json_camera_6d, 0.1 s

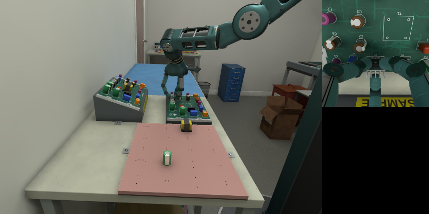R 59 -55 812, -6 92 40, -51 31 -80, 18, tips 0 -15 153, 14 8 153, -18 10 153. Base. Camera 1100, 3 -92 -40
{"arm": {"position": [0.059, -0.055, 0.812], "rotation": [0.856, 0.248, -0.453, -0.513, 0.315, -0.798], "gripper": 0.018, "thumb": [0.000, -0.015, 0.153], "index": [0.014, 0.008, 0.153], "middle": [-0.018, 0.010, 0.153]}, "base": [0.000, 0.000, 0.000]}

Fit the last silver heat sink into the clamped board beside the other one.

{"arm": {"position": [0.058, -0.055, 0.812], "rotation": [0.853, 0.232, -0.468, -0.522, 0.330, -0.787], "gripper": 0.003, "thumb": [0.000, -0.010, 0.150], "index": [0.007, 0.007, 0.150], "middle": [-0.009, 0.004, 0.149]}, "base": [0.000, 0.000, 0.000]}
